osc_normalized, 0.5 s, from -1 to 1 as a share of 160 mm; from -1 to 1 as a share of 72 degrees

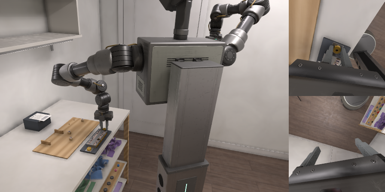R 419 -447 491, 0 0 -100, 0 100 0, 110. L 354 321 32, 0 0 -100, -37 -93 0, 24. Base. Camera -763 423 742, 87 -29 -39, -29 -95 4

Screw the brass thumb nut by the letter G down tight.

[0.000, 0.000, 0.000, 0.000, 0.000, 0.000, -1.00, -0.001, 0.001, -0.006, 0.000, 0.000, -0.496, 0.29, 0.000, 0.000, 0.000]
